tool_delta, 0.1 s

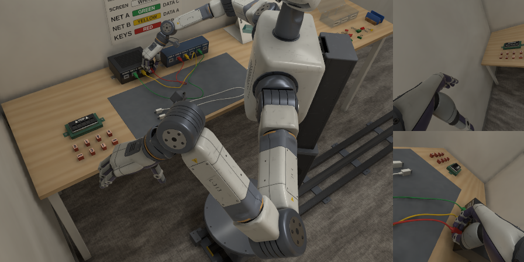R -182 1046 1322, -3 100 -3, -84 -4 -55, 10, tips 15 34 124, 23 59 125, 6 59 125, -10 43 56, -22 42 51. L -111 618 406, 0 100 0, 99 0 -10, 96, tips 15 12 123, 21 -106 124, 4 -106 125, -13 -107 122, -28 -104 102. Base. Camera 1097, 3 75 66, 100 -4 0

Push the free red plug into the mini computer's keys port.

R497500500500500500490t504527489i498486494m499488495r500501499l500500500 L500500500 B500500500
